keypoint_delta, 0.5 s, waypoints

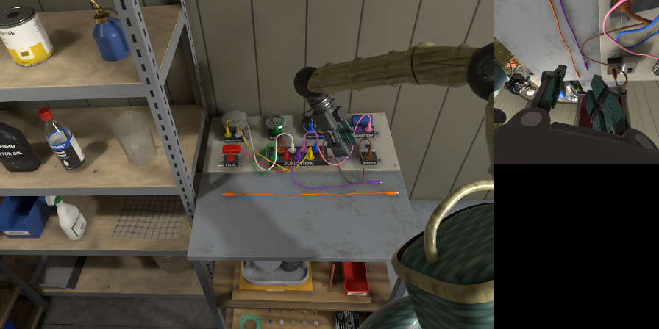R 224 865 854, 46 83 -30, 54 0 84, 46. Base. Camera 1845, -6 73 68, 100 9 0

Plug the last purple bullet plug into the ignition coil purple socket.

R491603455637397555575397553 B500500500
